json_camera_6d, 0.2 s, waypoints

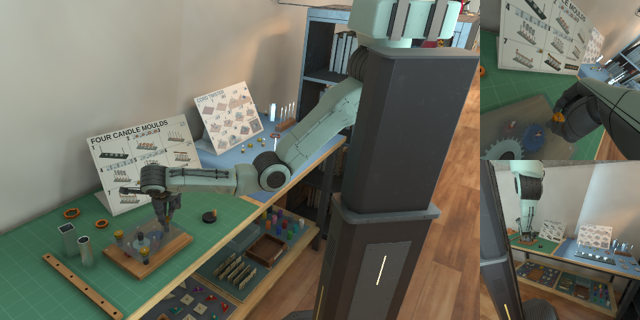R -253 195 1192, -4 88 48, 12 -47 87, 16, tips 20 38 148, 31 73 150, 8 74 149, -13 52 67. Base. Camera 821, 3 -88 -47
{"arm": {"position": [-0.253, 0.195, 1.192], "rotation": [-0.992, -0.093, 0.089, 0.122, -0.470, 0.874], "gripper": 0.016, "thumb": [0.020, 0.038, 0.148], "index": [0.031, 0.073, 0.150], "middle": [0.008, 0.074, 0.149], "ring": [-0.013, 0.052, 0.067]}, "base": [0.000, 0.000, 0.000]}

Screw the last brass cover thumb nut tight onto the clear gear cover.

{"arm": {"position": [-0.253, 0.195, 1.191], "rotation": [-0.995, -0.073, 0.075, 0.101, -0.468, 0.878], "gripper": 0.002, "thumb": [0.022, 0.052, 0.144], "index": [0.030, 0.065, 0.147], "middle": [0.008, 0.068, 0.147], "ring": [-0.013, 0.051, 0.067]}, "base": [0.000, 0.000, 0.000]}
